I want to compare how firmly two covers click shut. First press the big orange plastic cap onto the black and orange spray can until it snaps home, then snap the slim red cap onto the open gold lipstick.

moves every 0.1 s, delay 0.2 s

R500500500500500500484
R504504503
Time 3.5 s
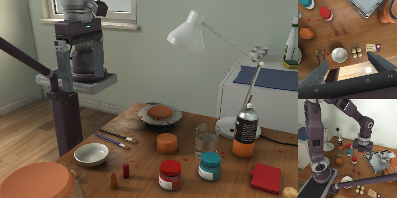C523 R459558410500600500456500410110e452457462

R511510508
R520520514
R529528520
R535533524
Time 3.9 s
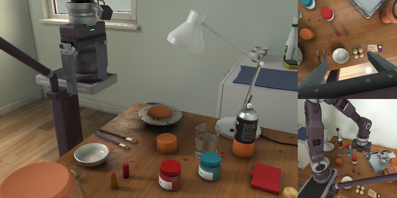C523 R462561412500600500455500410100e452457462

R537535526
R538535527
R538536527
R537536527
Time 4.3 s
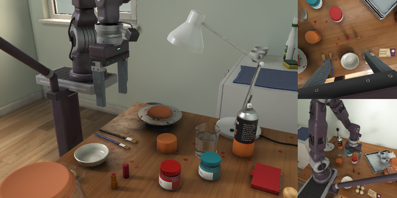C523 R478577424499600500455499410094e462460457

R537536527
R537536527
R537537526
R536538526
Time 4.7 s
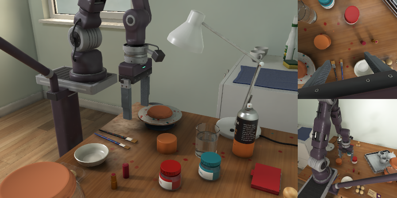C523 R492590434499600500455499410094e476464454

R535538526
R533537524
R528534519
R521528514
